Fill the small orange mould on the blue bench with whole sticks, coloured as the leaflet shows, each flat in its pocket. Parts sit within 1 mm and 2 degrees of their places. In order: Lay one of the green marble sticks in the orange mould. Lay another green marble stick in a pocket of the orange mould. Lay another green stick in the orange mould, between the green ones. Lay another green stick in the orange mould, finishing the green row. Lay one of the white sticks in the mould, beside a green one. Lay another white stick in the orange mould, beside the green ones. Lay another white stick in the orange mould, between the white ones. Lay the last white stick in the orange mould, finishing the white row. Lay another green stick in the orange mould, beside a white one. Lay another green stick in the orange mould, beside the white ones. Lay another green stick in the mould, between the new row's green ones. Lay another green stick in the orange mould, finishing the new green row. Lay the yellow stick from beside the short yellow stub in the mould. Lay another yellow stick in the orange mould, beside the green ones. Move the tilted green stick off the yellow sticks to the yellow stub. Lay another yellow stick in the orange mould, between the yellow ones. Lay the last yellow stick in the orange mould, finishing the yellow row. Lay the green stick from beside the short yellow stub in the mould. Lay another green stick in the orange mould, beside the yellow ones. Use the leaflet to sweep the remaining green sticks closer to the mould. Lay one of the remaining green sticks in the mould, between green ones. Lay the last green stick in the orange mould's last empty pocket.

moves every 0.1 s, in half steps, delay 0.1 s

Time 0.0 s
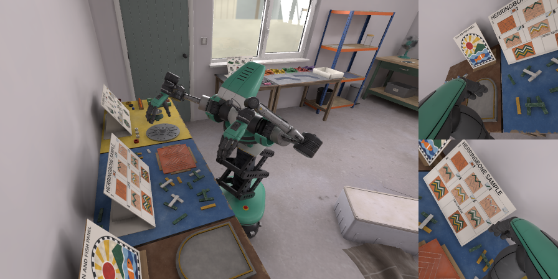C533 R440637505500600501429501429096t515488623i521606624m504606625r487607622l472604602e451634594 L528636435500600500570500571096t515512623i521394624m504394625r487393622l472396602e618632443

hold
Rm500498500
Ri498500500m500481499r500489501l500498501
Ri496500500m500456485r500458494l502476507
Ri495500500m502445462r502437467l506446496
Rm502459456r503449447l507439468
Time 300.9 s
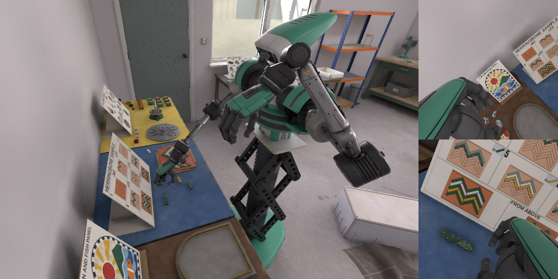C533 R453703443507598480405500470011t518529607i517566607m506544574r490540566l479539559e512637534 L524573365500600500597500526035t515478624i521429626m504428625r488427621l472426609e602586352

R508518436
R509524433501502502500
R507524446
R505522468
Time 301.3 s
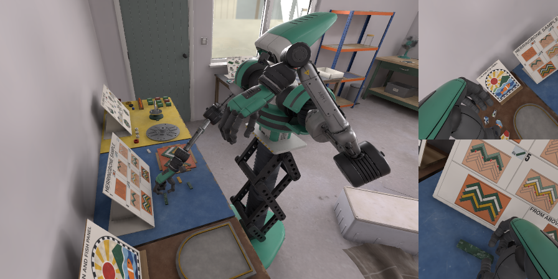C533 R454707432507598480405500470011t518529607i517566607m506544574r490540566l479539559e513638524 L524573365500600500597500526035t515478624i521429626m504428625r488427621l472426609e602586352

R502520487
R501516497
R500510500
hold
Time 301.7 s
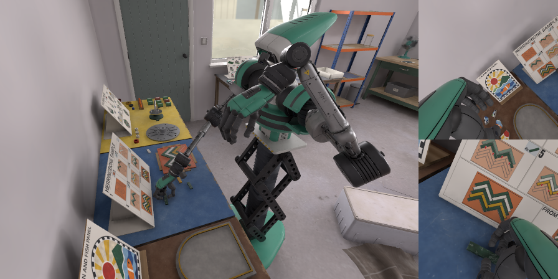C533 R455711429506598480405500470011t518529607i517566607m506544574r490540566l479539559e514638517 L524573365500600500597500526035t515478624i521429626m504428625r488427621l472426609e602586352

hold
hold
hold
Rt500505500i501495500
R501498502
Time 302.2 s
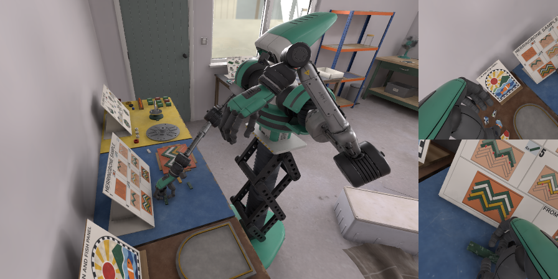C533 R454711429506598480405500470011t518529607i517565607m506544574r490540566l479539559e514638517 L524573365500600500597500526035t515478624i521429626m504428625r488427621l472426609e602586352

hold
R500498500i500495500
Rt500501500
Rt500502500i500498500
Rt500500499i500499499
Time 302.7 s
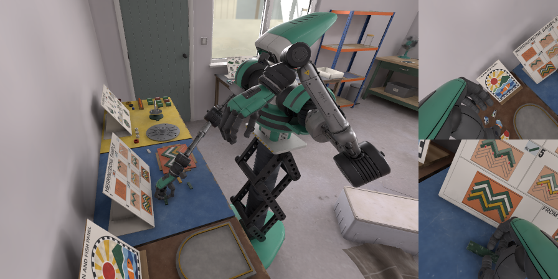C533 R455711429506598480405500470003t518533607i518559608m506544574r490540566l479539559e514638517 L524573365500600500597500526035t515478624i521429626m504428625r488427621l472426609e602586352

Rt501502497i501497497m500500498r500501498l500501498
Rt501503497i501495497m500500497r500500497l501500497
Ri501496498m500500497l501501497
Rt500505498i501494498m500500497r500500497l501501498
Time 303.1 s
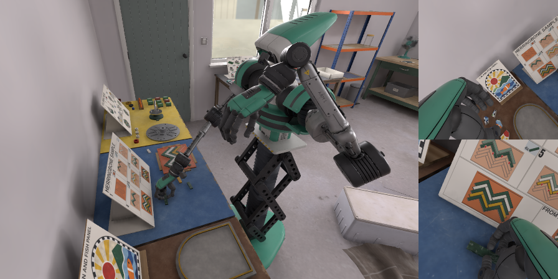C533 R455711429506598480405500470003t518533606i518559607m507544572r490540564l479539557e514638517 L524573365500600500597500526035t515478624i521429626m504428625r488427621l472426609e602586352

Rm500500497r500500497l500500498
Rm500500497l500500498
Rm500500497r500500497l500500498
hold
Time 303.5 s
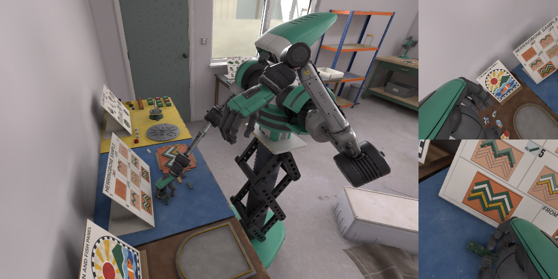C533 R455711429506598480405500470003t518533607i519559608m507544568r490540561l479540555e514638517 L524573365500600500597500526035t515478624i521429626m504428625r488427621l472426609e602586352

Rm500500497r500501497l500501498
hold
R500496500m500500497l500501498
R500488500m500501498r500501499
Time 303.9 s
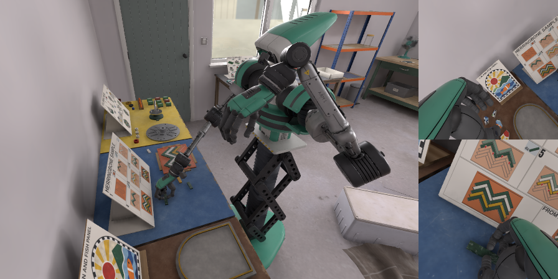C533 R455711429506598480405500470003t518533607i519559608m507544565r490541558l479541552e514638517 L524573365500600500597500526035t515478624i521429626m504428625r488427621l472426609e602586352

R499476507
R501458515500502500500e489494534
R504456545501508502500t499505497r499501499l500501499
R508462589502516504500
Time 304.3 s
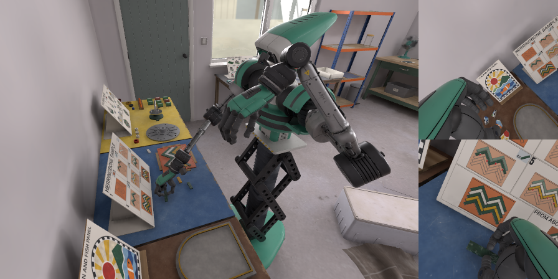C533 R455704432505598480404499472004t518533607i519559608m507545563r490542557l478541551e513638524 L524573365500600500597500526035t515478624i521429626m504428625r488427621l472426609e602586352

R513478623502524504500
R514488634500526504500
R514496634502526504500e528496610
R514498634502526504500e528486605
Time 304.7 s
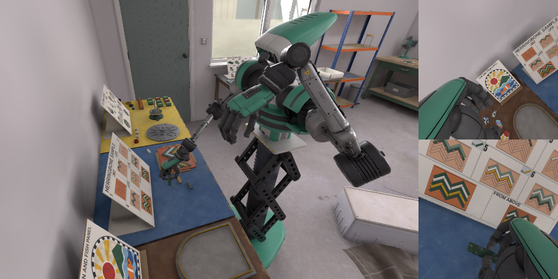C533 R457700458498598481401496489003t517533607i519559608m507545563r490542556l478542551e518640547 L524573365500600500597500526035t515478624i521429626m504428625r488427621l472426609e602586352

R512498635504526503500e532478599
R513498636505526504500e534472595
R513498636505526504500
R515500635504526503500
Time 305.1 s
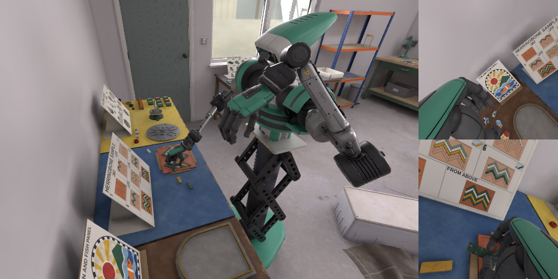C533 R459700483492598483400493505003t517533607i519559608m507545563r490542556l478542551e523636562 L524573365500600500597500526035t515478624i521429626m504428625r488427621l472426609e602585352

R512498635504526503500
R512498635504526503500
R513500632505526504500e523434567
R513502632505526504500e517428559
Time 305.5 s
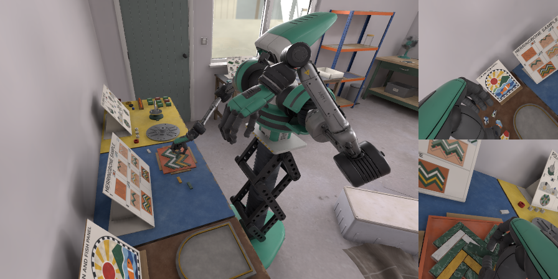C533 R462699514486598488404490526003t517533607i519559608m507545563r490542556l478542551e531623583 L524573365500600500597500526035t515478624i521429626m504428625r488427621l472426609e602586352

R512506621504524503500
R510512602504520503500
R507520567503514501500
R503528535
